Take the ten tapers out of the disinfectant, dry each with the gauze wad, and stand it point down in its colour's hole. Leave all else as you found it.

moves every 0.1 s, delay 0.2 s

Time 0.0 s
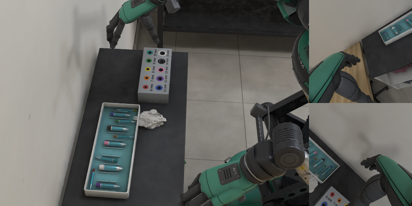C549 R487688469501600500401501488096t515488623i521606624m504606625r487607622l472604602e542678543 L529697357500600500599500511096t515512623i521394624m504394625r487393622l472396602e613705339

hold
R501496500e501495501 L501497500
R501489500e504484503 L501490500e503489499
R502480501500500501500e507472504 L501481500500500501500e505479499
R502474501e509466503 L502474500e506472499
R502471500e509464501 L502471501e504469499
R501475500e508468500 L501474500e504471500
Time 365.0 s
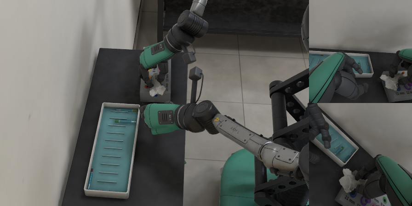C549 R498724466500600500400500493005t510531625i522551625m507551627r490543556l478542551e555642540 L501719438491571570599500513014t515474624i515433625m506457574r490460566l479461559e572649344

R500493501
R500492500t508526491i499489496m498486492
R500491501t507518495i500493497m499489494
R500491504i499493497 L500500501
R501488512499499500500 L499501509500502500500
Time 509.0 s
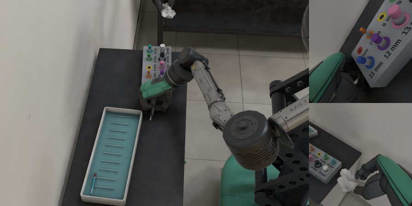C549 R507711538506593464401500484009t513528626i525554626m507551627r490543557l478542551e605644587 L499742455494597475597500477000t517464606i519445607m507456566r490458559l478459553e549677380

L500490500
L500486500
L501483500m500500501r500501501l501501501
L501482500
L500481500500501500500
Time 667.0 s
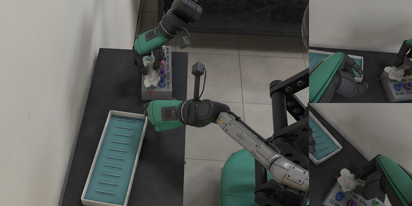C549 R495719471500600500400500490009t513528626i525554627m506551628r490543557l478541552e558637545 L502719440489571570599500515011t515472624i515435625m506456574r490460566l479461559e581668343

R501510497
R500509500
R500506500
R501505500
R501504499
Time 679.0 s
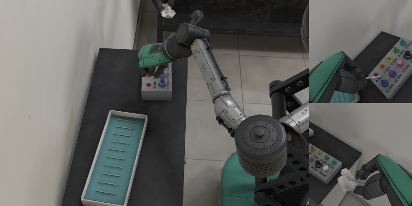C549 R507711538506593464401500484010t512528626i524554626m507551627r490542556l479541551e605644587 L499711464496600503592505461000t516462624i517446626m506455563r490457556l478458551e550667369

L506495506477519519500m500500501
L506496505478519521500
L506496505481520522500e496491505
L506497504484522521500
L504498504490526516500
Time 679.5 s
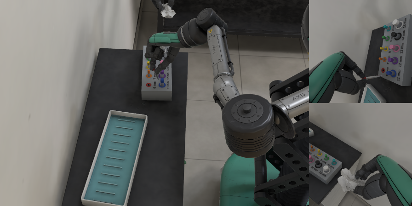C549 R507711538506593463401500484010t512528626i524554626m507551627r490542556l479541551e605644587 L500708465463588471573508432000t515462624i516446626m506456565r490457557l478458552e545661377

L501501503495530510500
L499502504499534505500t501493498e516489468
L498503504500535501500t501492498i501508497e515484472
L497504504501529500500t502490497i502510496m500500499r500500499l501500499
L497508503501520499500t502489497i502511496
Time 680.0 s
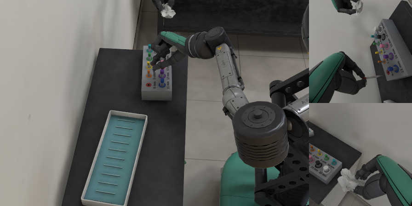C549 R507711538506593463401500484010t512528626i524554626m507551627r490542556l479541551e605644587 L501707469429570490523509403000t515462624i516446626m506456565r490457558l478458552e548657369

L499512502501510499500t502487495i502512495
L500513501501504499500t502489496i502511496m500499499r500499499l500500499
L500512499t501494498i501507498
L500508499t501495498i501506498l500500501
L500504500m500501501r500501501
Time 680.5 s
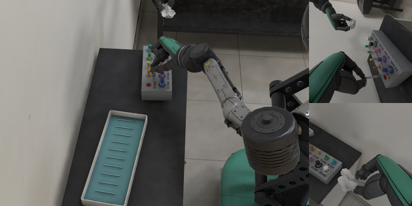C549 R507711538506593463401500484010t512528626i524554626m507551627r490542556l479541551e605644587 L500712471430571508498510400000t516462624i517446625m506455563r490457556l478458551e551655363

hold
hold
hold
L499500499500500501500
L498501499500500503500
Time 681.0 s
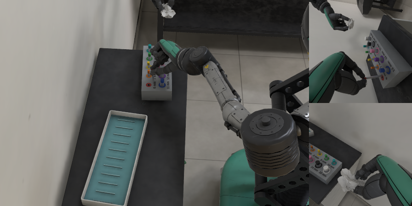C549 R507711538506593463401500484010t512528626i524554626m507551627r490542556l479541551e605644587 L500714471430571508498510401000t516463624i517446625m506456564r490458557l478458552e551656364

L497503499500500503500
L496503499501499503500
L496502500
L496503501500500501500
L496502502
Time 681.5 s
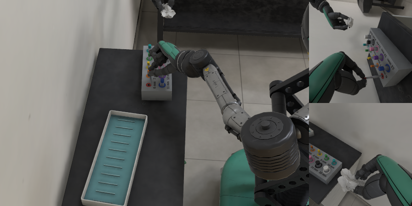C549 R507711538506593463401500484010t512528626i524554626m507551627r490542556l479541551e605644587 L498715470427568509498511401000t516463624i516446625m506456564r490458557l478458552e552658363

L497503502
L498504501
L500504500
L501505500
L501506500
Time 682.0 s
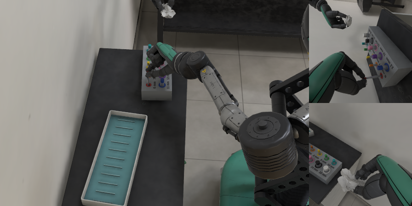C549 R507711538506593463401500484010t512528626i524554626m507551627r490542556l479541551e605644587 L497717471426567508498510401000t516463624i517446625m506456564r490458557l478458552e551660365

L500506500
L500505500
L500506500
L500506499
L500506499
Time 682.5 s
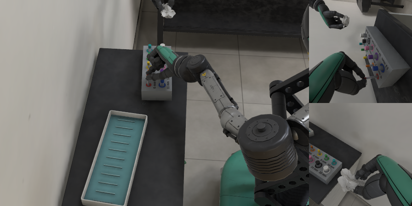C549 R507711538506593463401500484010t512528626i524554626m507551627r490542556l479541551e605644587 L497720471427567509498510401000t516463624i517446625m506456564r490458557l478458552e552662365

L500505500
L501506500
L501506500
L500506500
L500504500
